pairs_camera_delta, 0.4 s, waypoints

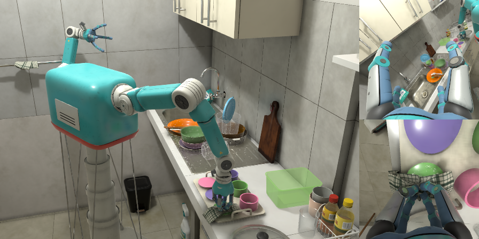R 170 349 1425, 1 92 40, 90 16 -40, 2, tips 0 -7 124, 12 0 124, 0 9 124, -11 0 123. L -437 -471 2061, 91 22 -34, -38 17 -91, 126, tips 0 73 123, 73 0 123, 0 -73 123, -73 0 123. Base. Camera 921, 0 -92 -39

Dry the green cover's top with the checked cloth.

R: position x=-6 y=-9 z=+27 rotation rx=+0.0 ry=-0.3 rz=+0.3 grip=-2 thumb thumb_x=+0 thumb_y=+31 thumb_z=-26 index index_x=-41 index_y=+0 index_z=-38 middle middle_x=+0 middle_y=-39 middle_z=-38 ring ring_x=+38 ring_y=+0 ring_z=-36 | L: position x=+0 y=+0 z=+0 rotation rx=+0.0 ry=+0.0 rz=+0.0
